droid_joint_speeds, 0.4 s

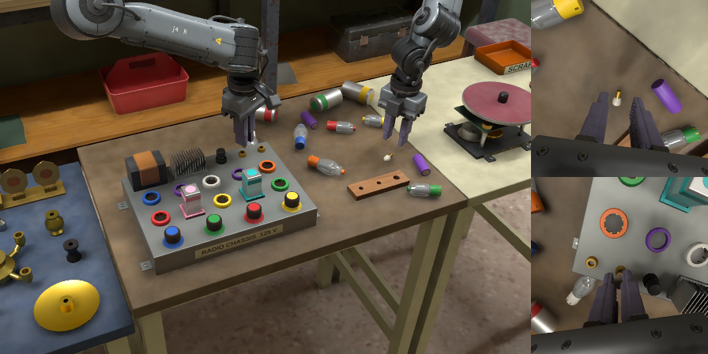R joints 30 19 -103 93 -51 -57 -61, 142 -36 104, 1 0 -100, 51 -86 1, 11. L joints 16 54 -79 90 -28 -33 36, 222 315 60, 2 -2 -100, 90 44 1, 30. Torso joints 725. Base. Camera 1132 -442 880, -70 32 -64, 41 91 2

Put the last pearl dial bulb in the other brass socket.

[0.09, -0.06, -0.20, -0.08, 0.11, 0.09, -0.34, 1.00, 0.01, -0.02, 0.00, -0.03, -0.04, -0.03, 0.00, 0.68, 0.000, 0.000, 0.000, 0.000]
